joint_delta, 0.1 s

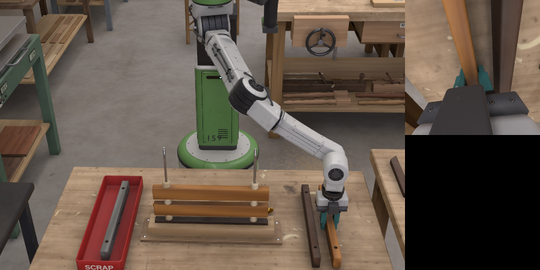R joints -15 77 -119 66 90 -58 84, 801 389 757, 0 0 -100, 1 -100 0, 28. Torso joints 452. Base. Camera 2206 87 1967, -85 -6 -53, -6 100 -2

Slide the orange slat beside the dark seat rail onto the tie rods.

R518528512543500480517472 B500500500
